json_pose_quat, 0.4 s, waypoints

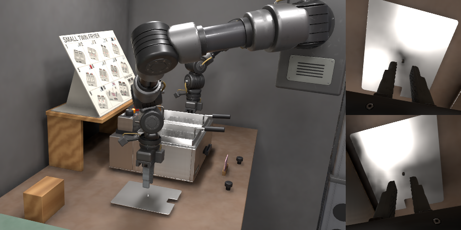R 547 -297 848, -1 0 -100, 14 -99 0, 23. L 461 307 841, 0 0 -100, 15 -99 0, 23. Base. Camera 0 1235 1378, 37 -88 -29, -91 -40 6
{"right": {"position": [0.547, -0.297, 0.848], "rotation": [0.001, -0.997, -0.071, 0.003], "gripper": 0.023}, "left": {"position": [0.461, 0.307, 0.841], "rotation": [0.000, -0.997, -0.074, -0.001], "gripper": 0.023}, "base": [0.000, 0.000, 0.000]}

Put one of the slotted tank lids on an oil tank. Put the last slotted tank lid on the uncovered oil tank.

{"right": {"position": [0.548, -0.296, 0.804], "rotation": [-0.001, -0.997, -0.071, -0.001]}, "left": {"position": [0.459, 0.307, 0.803]}}
